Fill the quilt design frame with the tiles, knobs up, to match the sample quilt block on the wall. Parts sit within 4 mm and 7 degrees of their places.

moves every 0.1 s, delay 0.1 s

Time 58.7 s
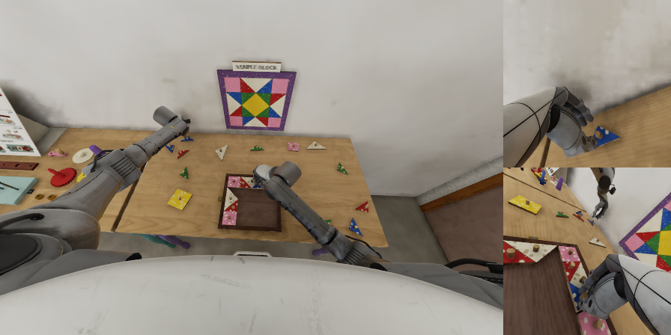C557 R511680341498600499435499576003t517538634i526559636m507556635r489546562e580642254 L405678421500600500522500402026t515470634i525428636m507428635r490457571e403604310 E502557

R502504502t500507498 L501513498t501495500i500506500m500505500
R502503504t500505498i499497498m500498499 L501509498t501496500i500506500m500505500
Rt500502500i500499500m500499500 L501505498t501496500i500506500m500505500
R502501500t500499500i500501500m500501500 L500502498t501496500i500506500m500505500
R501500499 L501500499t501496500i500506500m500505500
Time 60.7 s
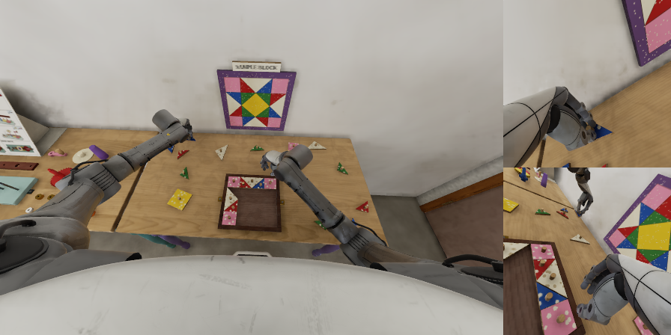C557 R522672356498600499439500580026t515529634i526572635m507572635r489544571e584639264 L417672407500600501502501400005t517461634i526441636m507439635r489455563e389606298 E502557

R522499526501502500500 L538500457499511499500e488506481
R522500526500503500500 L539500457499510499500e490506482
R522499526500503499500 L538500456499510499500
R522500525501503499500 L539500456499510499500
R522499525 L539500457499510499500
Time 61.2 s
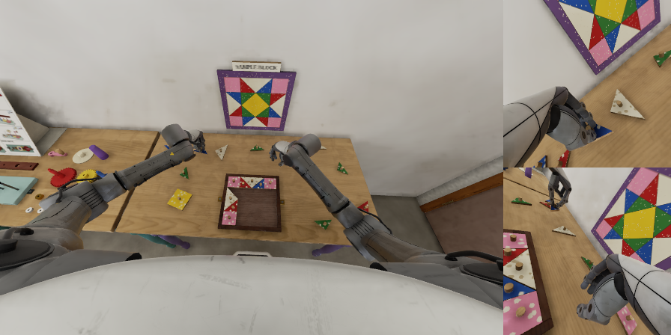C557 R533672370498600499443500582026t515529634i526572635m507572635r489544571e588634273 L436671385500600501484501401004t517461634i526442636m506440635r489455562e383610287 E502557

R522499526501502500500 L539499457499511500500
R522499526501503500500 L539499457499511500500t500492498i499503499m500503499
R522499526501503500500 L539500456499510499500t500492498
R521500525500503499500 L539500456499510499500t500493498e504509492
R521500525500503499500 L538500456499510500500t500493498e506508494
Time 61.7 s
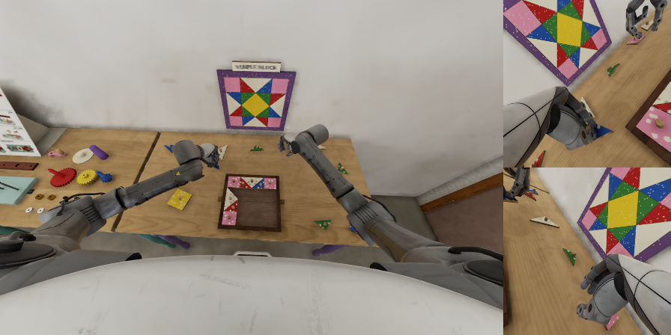C557 R544672384499600500447500585026t515529634i526572635m507572635r489544571e590629282 L456671363500600500466500406004t517460635i526441636m506439635r489455562e383616279 E502557

R521499526501503500500 L538499458500510500500t500493497
R521499526501502500500 L538500459500510500500t500493498
R522499525501502499500 L534501462499511499500t500493498
R521499525501503499500 L528502468499511499500t500493498
R517502520501503499500 L520506476499510500500t500493498
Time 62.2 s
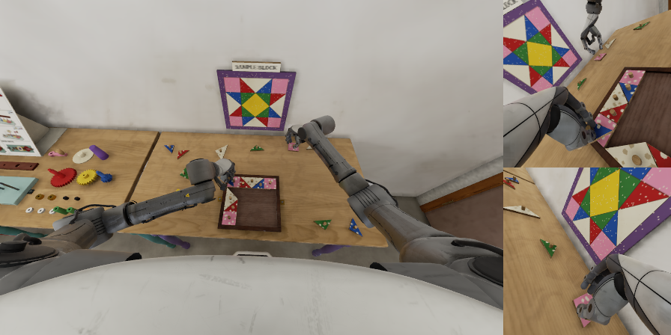C557 R555673398499600499450500587026t515529634i526572635m507572635r489544571e590621293 L475672342500600500449500414004t517460634i526441636m506439635r489455562e387621274 E502557

R511504514501502499500 L513510484500509500500t500493498
R506502506 L507512492500507500500t500493498
R502500501501501500500 L503514496t499493498
L501511498500502499500t499493498
L500508498500501499500t499493498
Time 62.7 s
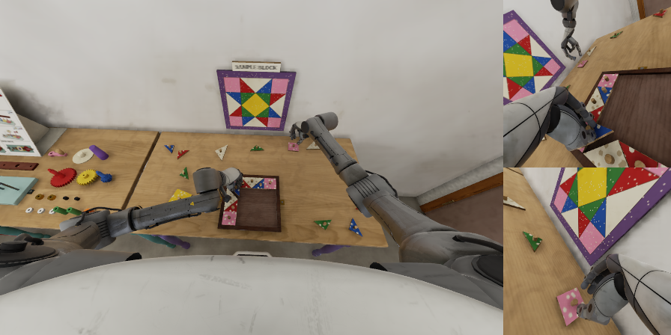C557 R561674405500600500453500588026t515529634i526572635m507572635r489544571e589618297 L482677334500600500438500421004t517460634i526441636m506439635r489455562e389623273 E502557

Lt499493498
Lt499493498
Lt499493498
Lt499493498
Lt499493498
Lt499493498
Lt499493498
R499498498 Lt499493498
Lt499493498
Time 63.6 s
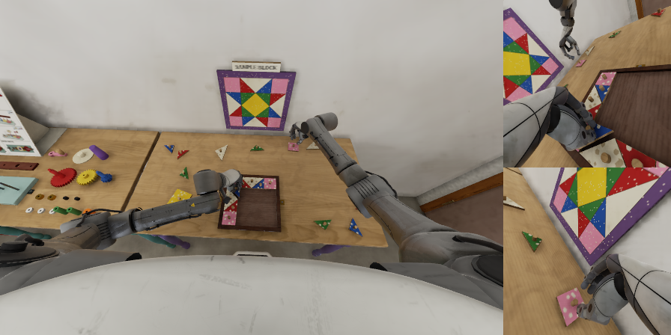C557 R561674405500600500454500589026t515529634i526572635m507572635r489544571e588618297 L482679334500600500437500422004t517460634i526441636m506439635r489455562e388624272 E502557

L501499499t499493498
Lt499493498
Lt499493498m500504498
R500503499 L499501499500501500500t499493498
R500511500499500500500 L499504499500504501500t498493498
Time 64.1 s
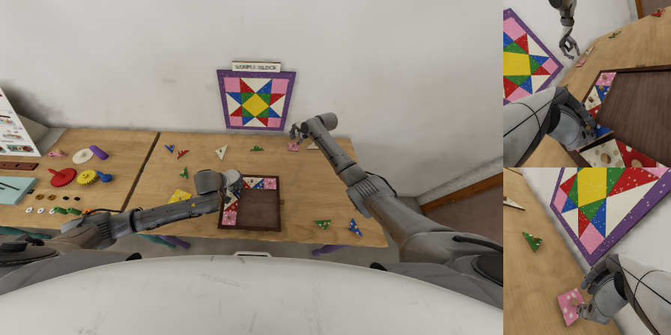C557 R560674405500600500454500589026t515529634i526572635m507572635r489544571e588618297 L482679334501600500437500422004t517460634i526441636m507440635r489455562e389624272 E502557

R499516500t501504500i500498501m500497500 L499506498500505501500t498493498
R499517500t501505500i500497500m500495500 L499507498500503500500t498493498
R499515499t501505500i500496500m500495500 L498505499t498493498
R500511499t501504500i500495500m500495500 L497503501t498493498
R500507499t501504500i500496500m500495500 L497502502t499496499i500502499m500502499
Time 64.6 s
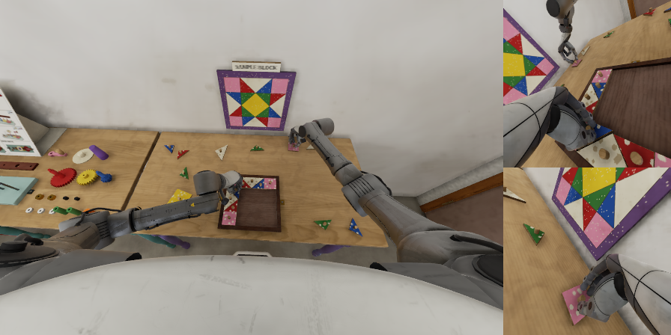C557 R560683405500600499454501589017t516534634i526568635m507567635r489544571e585618298 L481683334500600500434500425004t517461634i526441636m507440635r489455562e388623273 E502557

R500504499t501504500i500495500m500495500 L498502501t500499500i500500501m500501500
R500502499t501504500i500495500m500495500 Lt500501500i500499500m500499500
Rt501504500i500495500m500495500
Rt501504500i500495500m500495500 Lt500501500i500499500m500498500
Rt500501499i500499499m500499499 Lt500501500i500498500
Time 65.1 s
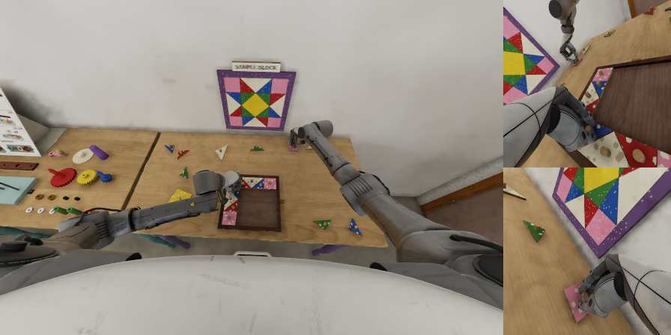C557 R560685406500600500454500589006t517539635i526562636m507560636r489544571e584618299 L480683335500600500434500425007t516462635i526440636m507439635r489455562e388623273 E502557

Rt500506498i499497499m500498498r500500499 Lt499505500i500494500m500495500
Rt501508497i499497498m500498498r500500497 Lt499507500i500487500m500492500r500501504
R500497499t501508498 L500496499t499508500i500487499m500491500r500501506
R500493499t501507498i499496499r500500497 L500489499t499507499r500501506e497495507
R499485497t500506498r500500497 L498482503500497500500t500503500i500498500r501501505e496493509
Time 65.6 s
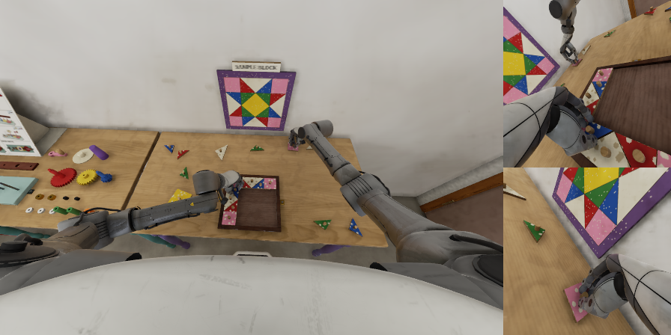C557 R560684406500600499454500589004t517540634i526562635m507559635r489544568e584618299 L480682335500600500434500425026t515470635i526427635m507429635r489456567e387623273 E502557

R498477494500499500500t500506498r500500497 L496476509500494500500i500501500
R496473487 L493476517500492500500t500499500
R492476477500499500500t500506498r500501497 L491482524500491500500
R487482466500499500500 L489490529500491500500
R484490456 L488495532500491500500
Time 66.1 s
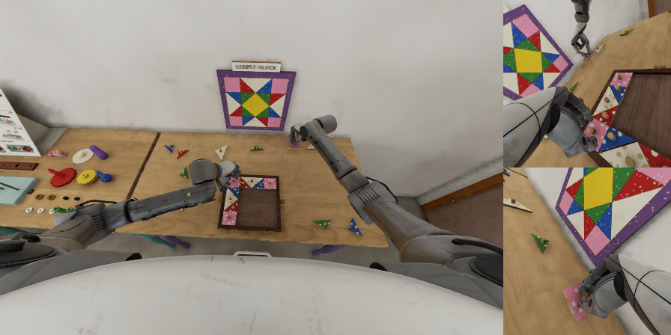C557 R558673399500600500453500588004t517540634i526561636m507559635r489545564e590621293 L477672343500600500443500417028t515471634i526427635m507428635r490457571e386619277 E502557

R481496450499499500500 L488499532501490500500
R480500448 L487500531501490500500
R480500448499499500500 L487500530501491501500
R480501448 L488500531500491501500
R480501448499498501500 L488500531500491500500
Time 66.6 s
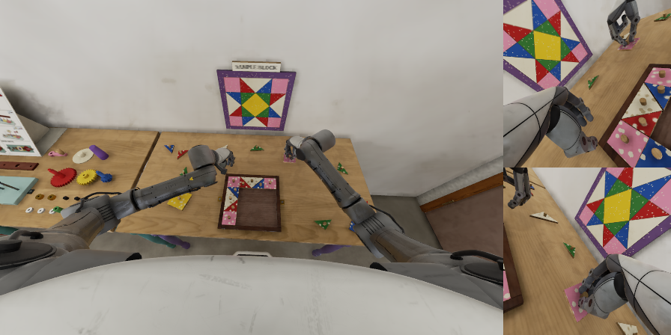C557 R548671373501600501452500588004t517540634i526561636m507559635r489545563e594632273 L470672361500600500458500409028t515471634i526427635m507427635r490457571e389619283 E502557

R480501448 L488499532501491500500e509497514
R479500448 L487500531501490500500e510497514
R479500448499499500500 L488499531501490500500
R480500448 L488500530501491500500
R480501448499499500500 L488500531501491501500
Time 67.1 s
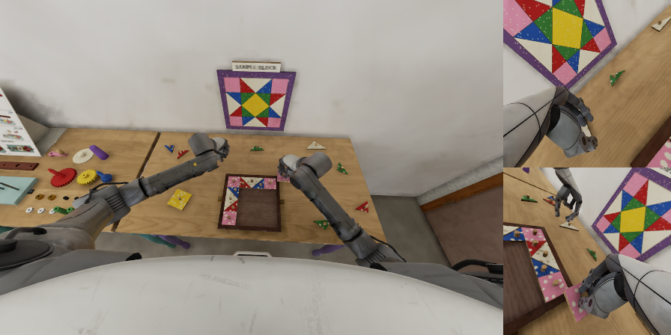C557 R538672347500600500450500587004t517540634i526561636m507559635r489545563e592639253 L464673378501600499474499403028t515471634i526427635m507427635r490457571e394618289 E502557

R480501448 L488499531501491501500
R480501448499499500500 L488499531501491500500
R480500448t500506499i499495498r500501499 L489501527501491500500
R480500448499498500500t500506499 L492503521501490500500
R481501451t500506498 L495504512501492501500
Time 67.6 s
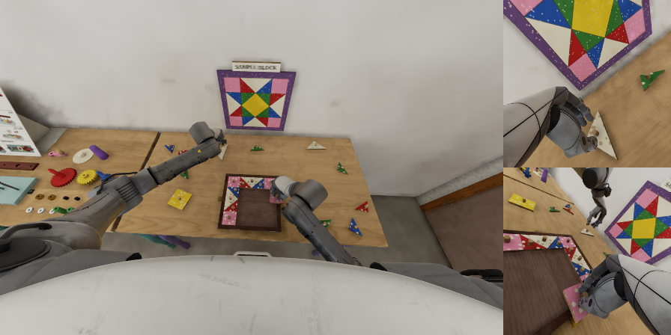C557 R527672320500600500449500586004t517540634i526561636m507559635r489546562e588643230 L458674394501600499491500400028t515471634i526427635m507427635r490457571e401616297 E502557

R483502456t500506498
R487505465500499500500t500506498m500499500 L500500500
R491508476t500506498 L500499499500500500500
R495511486t500506498
R498514493499499500500t500506498m500498499
